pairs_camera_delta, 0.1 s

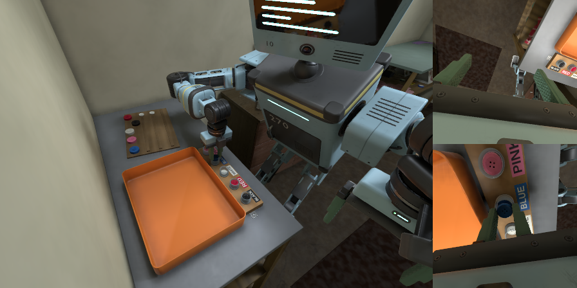R -4 46 812, -3 76 65, 87 -30 39, 27. L 244 162 327, -2 76 64, -62 -52 59, 110. Base. Camera 628, 3 -76 -65

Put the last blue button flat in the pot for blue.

R: position x=+0 y=+3 z=+4 grip=+15 | base forward=+0 left=+0 turn_left=+0.0
